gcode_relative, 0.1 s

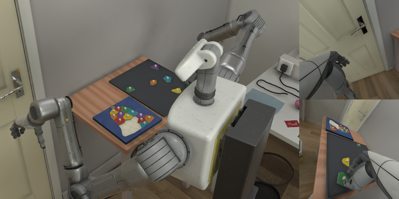R 377 -664 42, 0 0 -100, 77 64 0, 9, tips 16 32 134, 16 69 135, 7 47 80, -11 44 71. L 635 226 224, 0 0 -100, -100 0 0, 104, tips 9 10 133, 25 -112 135, 6 -113 135, -11 -113 131. Base. Camera -297 971 1341, 38 -68 -63, -86 -51 3

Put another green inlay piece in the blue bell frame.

T1 G91 G1 X0.5 Y0.4 Z-2.3 A0.0 B0.0 C0.0 S9.4
